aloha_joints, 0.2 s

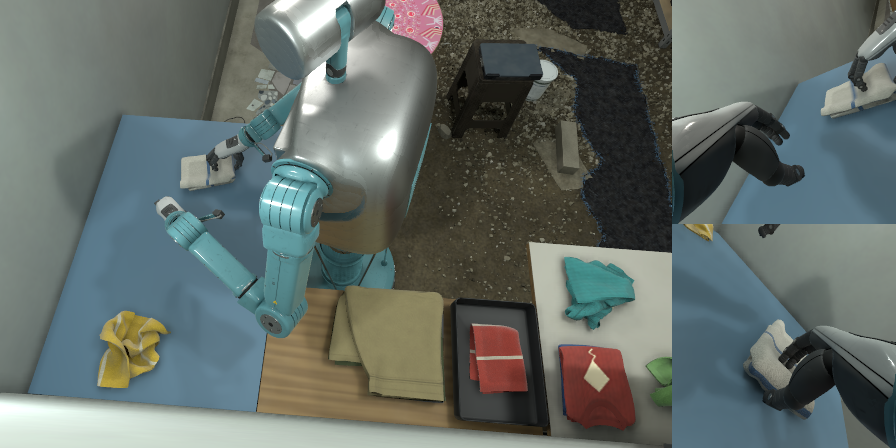R joints 23 27 -65 96 -10 -39 51, 419 -37 26, 22 13 -97, 84 48 26, 48, tips 15 15 125, 21 78 125, 4 78 125. L joints -3 28 -8 123 30 -59 -4, 422 214 142, 19 -8 -98, -89 41 -21, 46, tips 15 -16 124, 21 -78 125, 4 -78 125. Torso joints 380. Base. Camera -127 541 1213, 11 -39 -92, -95 -32 2
[-0.056, 0.480, -0.141, 2.139, 0.519, -1.028, -0.062, 0.48, 0.015, -0.016, 0.124, 0.021, -0.078, 0.125, 0.004, -0.078, 0.125, 0.396, 0.465, -1.132, 1.677, -0.170, -0.687, 0.887, 0.50, 0.015, 0.015, 0.125, 0.021, 0.078, 0.125, 0.004, 0.078, 0.125, 0.380, 0.000, 0.000, 0.000]

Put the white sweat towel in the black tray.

[-0.056, 0.480, -0.141, 2.139, 0.519, -1.028, -0.061, 0.48, 0.015, -0.016, 0.124, 0.021, -0.078, 0.125, 0.004, -0.078, 0.125, 0.390, 0.467, -1.131, 1.677, -0.175, -0.684, 0.889, 0.40, 0.015, 0.020, 0.125, 0.021, 0.073, 0.125, 0.004, 0.074, 0.125, 0.380, 0.000, 0.000, 0.000]
